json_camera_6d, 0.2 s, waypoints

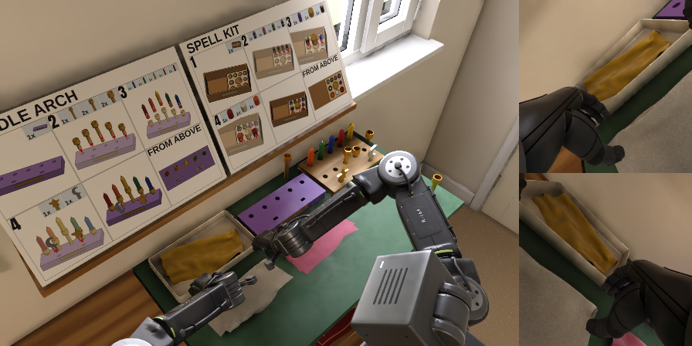R 15 237 1207, 1 70 72, -65 -54 53, 44, tips 13 12 104, 17 68 105, 3 68 105, -10 68 102, -23 69 92. L -126 325 1121, 0 70 72, 65 55 -53, 43, tips 13 -12 104, 18 -68 105, 3 -68 105, -11 -68 102, -23 -70 91. Base. Camera 1091, 0 -70 -72
{"right": {"position": [0.015, 0.237, 1.207], "rotation": [-0.759, 0.470, -0.451, -0.651, -0.542, 0.532], "gripper": 0.044, "thumb": [0.013, 0.012, 0.104], "index": [0.017, 0.068, 0.105], "middle": [0.003, 0.068, 0.105], "ring": [-0.010, 0.068, 0.102], "little": [-0.023, 0.069, 0.092]}, "left": {"position": [-0.126, 0.325, 1.121], "rotation": [0.760, -0.465, 0.454, 0.650, 0.545, -0.530], "gripper": 0.043, "thumb": [0.013, -0.012, 0.104], "index": [0.018, -0.068, 0.105], "middle": [0.003, -0.068, 0.105], "ring": [-0.011, -0.068, 0.102], "little": [-0.023, -0.070, 0.091]}, "base": [0.000, 0.000, 0.000]}

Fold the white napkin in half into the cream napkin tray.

{"right": {"position": [0.008, 0.252, 1.226], "rotation": [-0.759, 0.472, -0.449, -0.650, -0.514, 0.559], "gripper": 0.040, "thumb": [0.013, 0.013, 0.104], "index": [0.017, 0.066, 0.105], "middle": [0.003, 0.067, 0.105], "ring": [-0.010, 0.067, 0.102], "little": [-0.023, 0.069, 0.092]}, "left": {"position": [-0.129, 0.341, 1.141], "rotation": [0.760, -0.463, 0.456, 0.649, 0.517, -0.558], "gripper": 0.039, "thumb": [0.013, -0.013, 0.104], "index": [0.018, -0.066, 0.105], "middle": [0.003, -0.068, 0.105], "ring": [-0.011, -0.067, 0.102], "little": [-0.023, -0.069, 0.091]}, "base": [0.000, 0.000, 0.000]}
